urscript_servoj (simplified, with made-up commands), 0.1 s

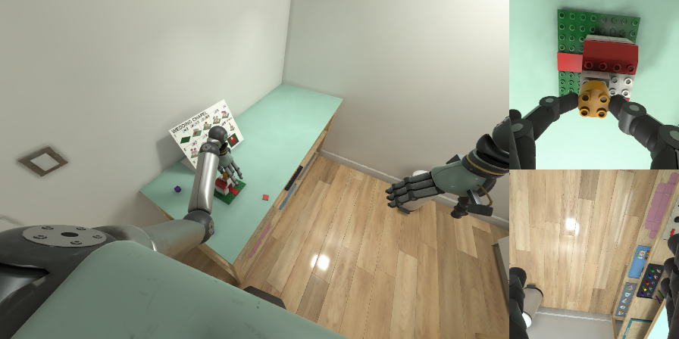R joints -39 134 40 112 -70 27 55, 491 -318 399, 0 0 -100, 0 100 0, 126, tips 0 -75 145, 23 74 147, 0 74 147, -23 74 147. L joints 28 2 20 80 -21 -110 -101, 591 351 141, -2 -1 -100, 21 98 -1, 25, tips 0 22 144, 23 -89 140, 0 -21 146, -23 -79 144. Torso joints 855. Base. Head 20 49. Camera 129 26 799, 62 22 -76, 34 -94 0
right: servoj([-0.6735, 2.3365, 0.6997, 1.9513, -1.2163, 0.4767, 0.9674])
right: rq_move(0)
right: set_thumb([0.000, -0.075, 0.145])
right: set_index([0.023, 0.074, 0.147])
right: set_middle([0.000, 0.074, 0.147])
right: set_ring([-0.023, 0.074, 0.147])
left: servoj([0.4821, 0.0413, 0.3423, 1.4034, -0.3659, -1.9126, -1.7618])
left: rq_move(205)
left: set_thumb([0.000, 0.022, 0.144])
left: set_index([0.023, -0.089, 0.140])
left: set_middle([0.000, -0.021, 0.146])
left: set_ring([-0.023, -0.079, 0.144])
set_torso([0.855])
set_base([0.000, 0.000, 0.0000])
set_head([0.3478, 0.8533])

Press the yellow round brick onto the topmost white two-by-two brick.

left: servoj([0.4781, 0.0428, 0.3388, 1.3946, -0.3664, -1.8996, -1.7583])
left: rq_move(234)
left: set_thumb([0.000, -0.001, 0.134])
left: set_index([0.023, -0.090, 0.140])
left: set_middle([0.000, 0.015, 0.128])
left: set_ring([-0.023, -0.079, 0.145])
